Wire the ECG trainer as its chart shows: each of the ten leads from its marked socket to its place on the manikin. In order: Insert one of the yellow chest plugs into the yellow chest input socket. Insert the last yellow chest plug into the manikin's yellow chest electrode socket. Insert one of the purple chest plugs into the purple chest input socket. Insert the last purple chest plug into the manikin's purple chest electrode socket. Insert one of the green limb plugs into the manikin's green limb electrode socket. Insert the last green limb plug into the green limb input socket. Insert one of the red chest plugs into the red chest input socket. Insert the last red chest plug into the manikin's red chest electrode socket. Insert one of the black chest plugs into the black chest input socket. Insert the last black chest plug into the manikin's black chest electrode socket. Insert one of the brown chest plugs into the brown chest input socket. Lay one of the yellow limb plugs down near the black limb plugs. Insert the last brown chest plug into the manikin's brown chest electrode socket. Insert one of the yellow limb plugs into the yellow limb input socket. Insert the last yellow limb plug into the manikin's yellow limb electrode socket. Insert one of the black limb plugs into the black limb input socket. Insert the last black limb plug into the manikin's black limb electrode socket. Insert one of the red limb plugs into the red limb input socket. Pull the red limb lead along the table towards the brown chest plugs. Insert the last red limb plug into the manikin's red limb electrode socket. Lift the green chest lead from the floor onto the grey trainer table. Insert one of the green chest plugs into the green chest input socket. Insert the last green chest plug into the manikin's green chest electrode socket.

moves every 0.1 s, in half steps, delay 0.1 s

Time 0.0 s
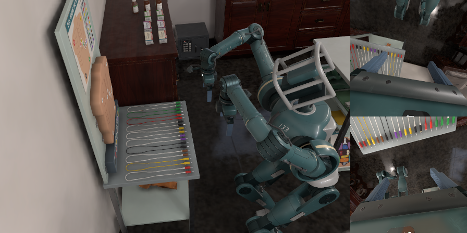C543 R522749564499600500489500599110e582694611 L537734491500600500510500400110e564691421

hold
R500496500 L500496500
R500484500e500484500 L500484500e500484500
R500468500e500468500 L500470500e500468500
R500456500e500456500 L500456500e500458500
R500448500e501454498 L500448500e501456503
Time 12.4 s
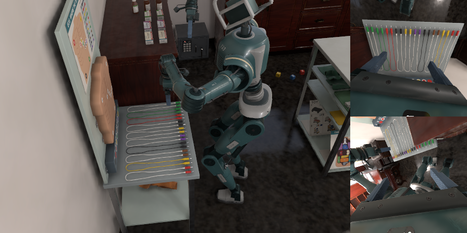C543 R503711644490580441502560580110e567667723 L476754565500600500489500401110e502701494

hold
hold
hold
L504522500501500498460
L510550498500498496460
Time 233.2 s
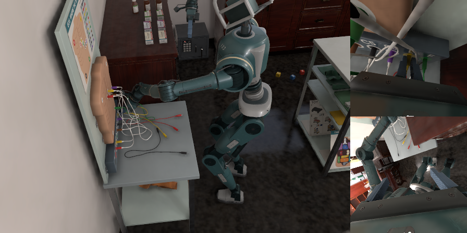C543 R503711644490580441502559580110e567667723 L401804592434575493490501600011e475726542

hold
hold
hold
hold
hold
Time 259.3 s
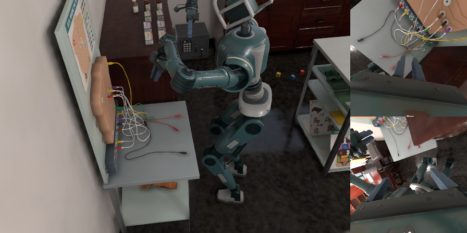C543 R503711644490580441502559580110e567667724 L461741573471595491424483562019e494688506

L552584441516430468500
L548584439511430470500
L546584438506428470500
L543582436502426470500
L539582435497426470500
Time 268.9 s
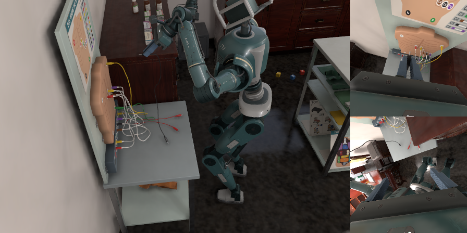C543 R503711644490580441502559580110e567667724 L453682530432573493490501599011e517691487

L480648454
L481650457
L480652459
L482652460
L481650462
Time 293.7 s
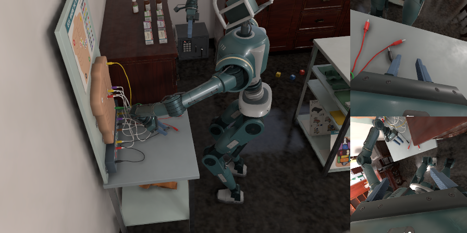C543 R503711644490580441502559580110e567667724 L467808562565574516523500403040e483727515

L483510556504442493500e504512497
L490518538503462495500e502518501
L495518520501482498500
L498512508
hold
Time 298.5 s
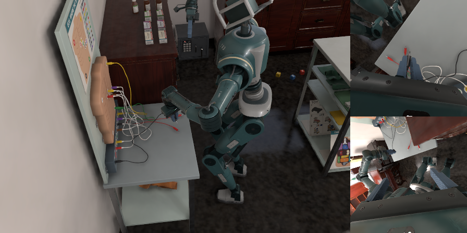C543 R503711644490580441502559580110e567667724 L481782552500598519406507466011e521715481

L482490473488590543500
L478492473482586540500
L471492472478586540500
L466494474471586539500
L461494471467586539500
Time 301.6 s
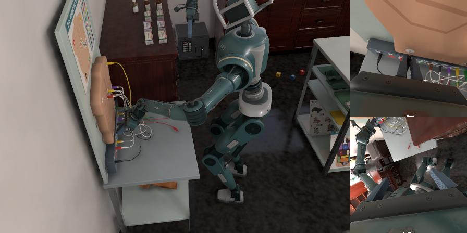C543 R503711644490580441502559580110e567667724 L409779530432574494491500600011e504715490

L489500499
L487500498
L486500497
L486500497
L486500497
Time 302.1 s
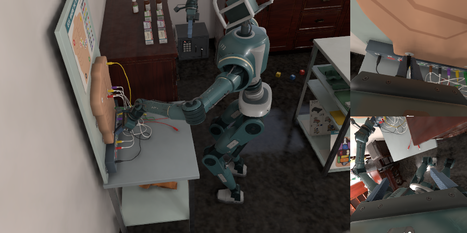C543 R503711644490580441502559580110e567667724 L408779529433574494491500600011e503715491

L482500496
L479500496
L478500496
L481500497
hold
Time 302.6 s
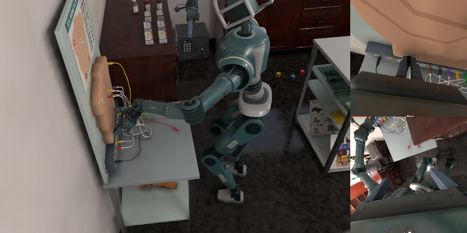C543 R504711644490580441502559580110e567667724 L406779529434575494491500600011e501715492

L486500497
L490500497
L495500497
L500500500
L503500499
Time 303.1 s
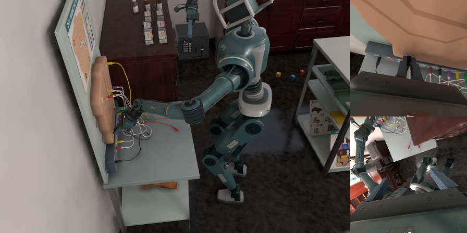C543 R503711644490580441502559580110e567667724 L406779529433574494491500600011e502715492

L504498500
hold
hold
L502498501
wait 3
L500500500
hold
hold
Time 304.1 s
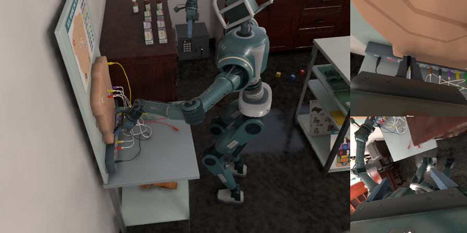C543 R503711644490580441502559580110e567667724 L406779529432574494491500600011e502715492

hold
L500500500500500500510
L500500500500500500508
hold
hold
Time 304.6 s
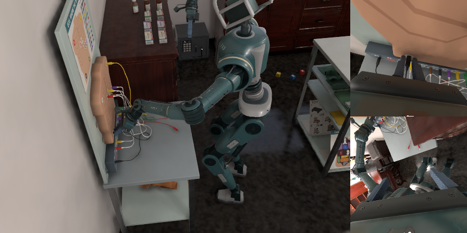C543 R503711644490580441502559580110e567667724 L406779529432574494491500600019e502715492

hold
L509488500
L521474502
L545472504
L568482507
L592490508499500497500
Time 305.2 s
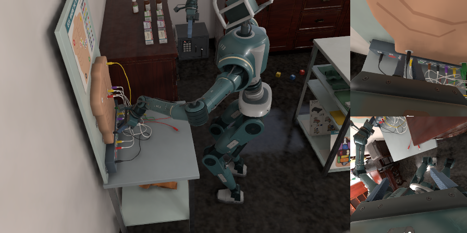C543 R503711644490580441502559580110e567667724 L417774530432574494491500600019e508714487

L613494511499500493500
L625500518496498489500
L628506521495496484500
L624514524495494478500
L621520531495490470500
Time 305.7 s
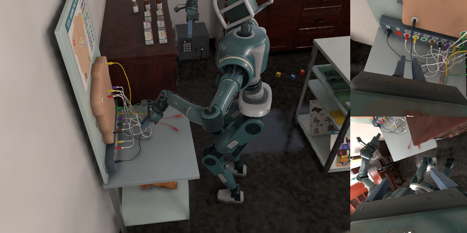C543 R503711644490580441502559580110e567667724 L450775535443581489488505599019e522715480

L611528537499476466500
L604534547504458464500e435494528
L590536552506440465500e408494546
L576534553506428470500e401496560
L561534553504420475500e403502570
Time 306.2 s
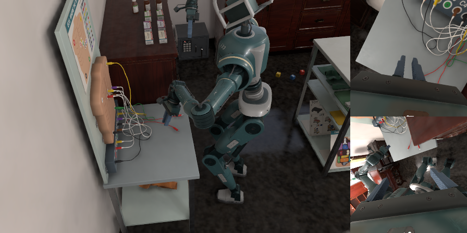C543 R503711644490580441502559580110e567667724 L474783547477594474445510583019e507714488

L548530553499416479500
L534530553495414484500
L525532553487412489521
L516534553481410493500
L510534552477412497500
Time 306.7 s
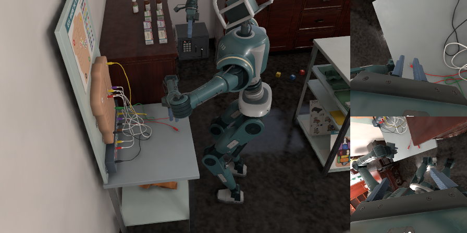C543 R503711644490580441502559580110e567667724 L481791561514591460404522518038e486720509

L505534549470414501500e456530583
L501538547465416503500e463530584
L494544544461420507500
L490548538460426509500
L490552529462440508500
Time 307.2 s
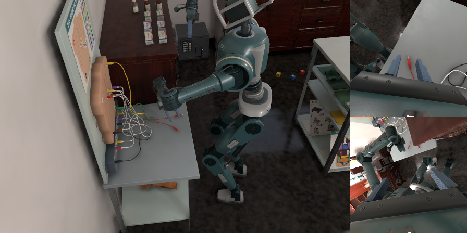C543 R503711644490580441502559580110e567667724 L480802572542577451417510445040e478729531

L491556518470456507500
L493548510481474506500
L495534502494490504500
L498520499499498502500
hold
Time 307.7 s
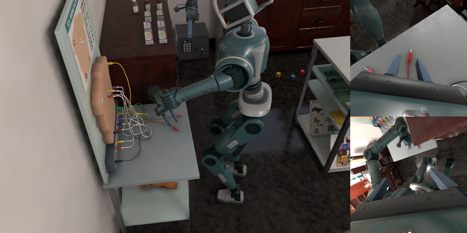C543 R503711644490580441502559580110e567667724 L479811574548572450428500431040e478737539

hold
hold
L504502491500500500479
L508506484
L506508483
L505508489
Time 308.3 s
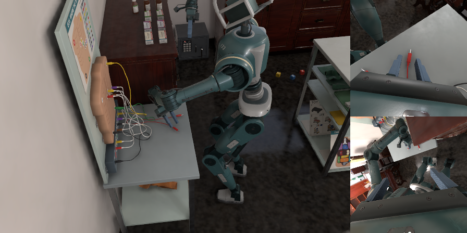C543 R503711644490580441502559580110e567667724 L480812572548572450428500431026e478737537

L504512491
L506514492
L505512494
L501508498500502500492
L500506500
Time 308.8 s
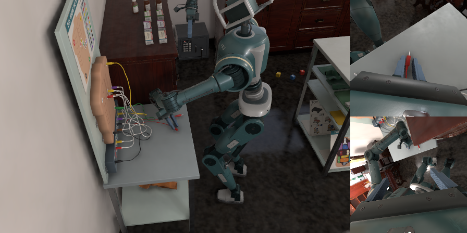C543 R503711644490580441502559580110e567667724 L482815570548572450428500431019e479738536

L500502500500500500500
hold
L500500500500500500497
hold
L500502500
L500506500e497496505
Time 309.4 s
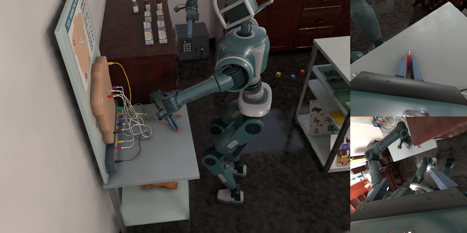C543 R503711644490580441502559580110e567667724 L481815570548572449427500432011e479739536

L500512500
hold
L500510500502500501508
hold
hold
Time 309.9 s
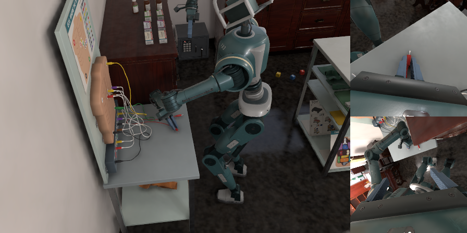C543 R503711644490580441502559580110e567667724 L481816570548572450427500432012e478738537

hold
L501504498
hold
hold
L501504498500500500490
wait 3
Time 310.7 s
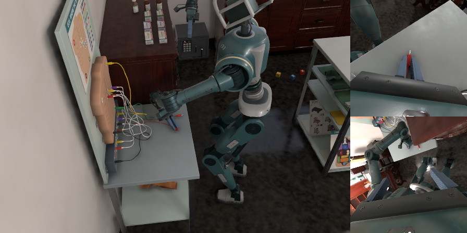C543 R503711644490580441502559580110e567667724 L481817570548572450427500431011e479738537

L501492498
L498470499
L495436497504504502500
L490404493510512503500
L487386482519524503500e496412449
L483382471528538503500e506402438
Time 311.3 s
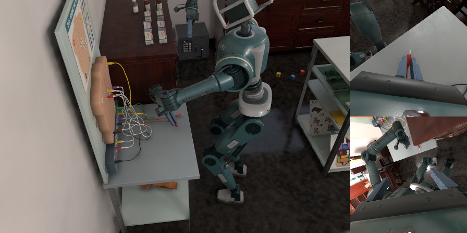C543 R503711644490580441502559580110e567667724 L479798568541577451421504439011e478726529

L478392458532554503500
L474408449536566504500
L471430441532574507500
L469446437529582510500
L466464434522588513500
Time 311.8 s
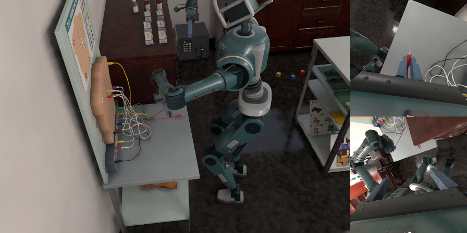C543 R503711644490580441502560580110e567666724 L473776555510592462401510497011e489711505

L461478429516592517500
L460492429508590520500
L458506428501588521500
L454520430493586523500
L450532430487584527500
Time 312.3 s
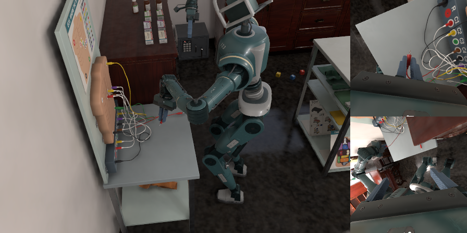C543 R503711644490580441502560580110e567666724 L463775538472593476424494565011e515713483

L443544434483576530500e591522460
L438556436479568530500e568518476
L427566439478560527500
L417574447479548523500
L405576457484532519500
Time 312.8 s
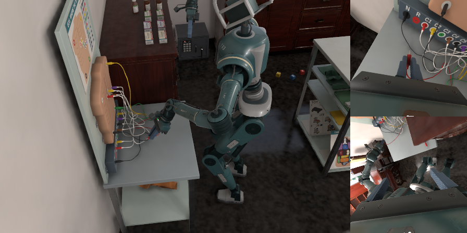C543 R503711644490580441502559580110e567667724 L443790521438578491482497598011e527716478

L393572467492518512500
L391556477497508505500
L402536485e419508542
L421520492
L446506496
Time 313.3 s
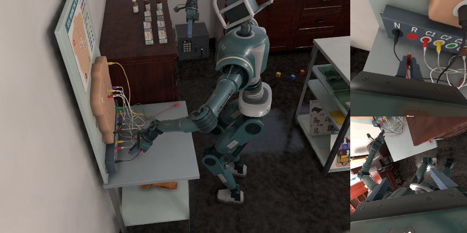C543 R503711644490580441502559580110e567667724 L418803515433574494491500600011e509719487

L472502497
L489500499
hold
hold
hold
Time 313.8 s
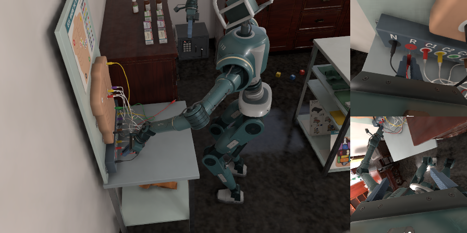C543 R503711644490580441502559580110e567667724 L415803514433574493490500600011e506719489

hold
L497500501
L493502501501500503500
L491502500
L490502497
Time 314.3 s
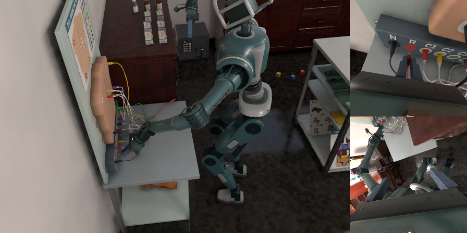C543 R503711644490580441502559580110e567667724 L414803515432573494491500600011e505720489

L488500496
L489500499
L488498501
L489498499
L489498499500500500500
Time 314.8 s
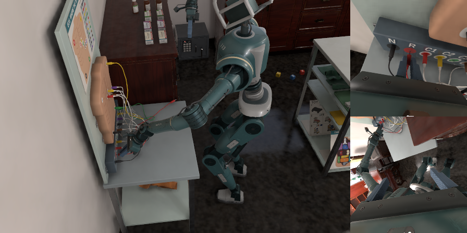C543 R503711644490580441502559580110e567667724 L411804514432573494490500600011e504720491

L487498500
L485498499
L485498499
L481498497
L479498498
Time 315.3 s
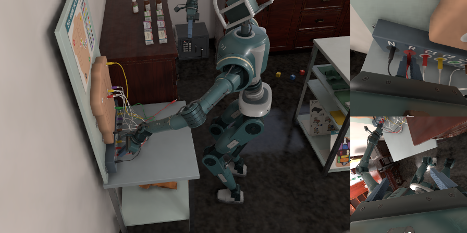C543 R504711644490580441502559580110e567667724 L410804514433574494490500600011e502720492

L474498498
L470498496
L498502499500500500500
L500502500
hold
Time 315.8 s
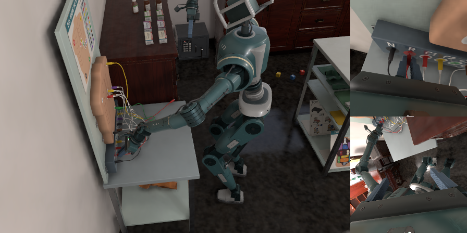C543 R503711644490580441502559580110e567667724 L409804514434575493490500600011e502719492

hold
hold
hold
L499506502
L499508502
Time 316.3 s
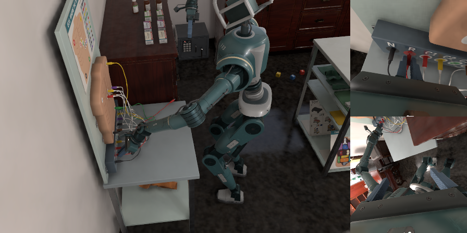C543 R503711644490580441502559580110e567667724 L409804514434575493490500600011e502719492

hold
L500508500
hold
hold
L500502500
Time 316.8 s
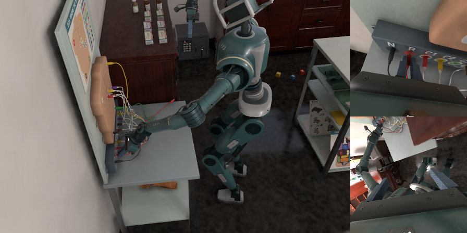C543 R503711644490580441502559580110e567667724 L409804514434574493490500599011e502720492

L500498500
L500496500
hold
hold
L499498502
L499500502
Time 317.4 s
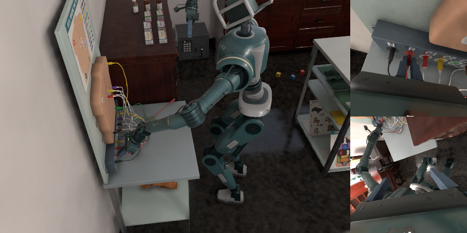C543 R503711644490580441502559580110e567667724 L409804514434575493490500600011e502719492

L500502500500500500510
L500502500500500500506
hold
hold
L500500500501500503500
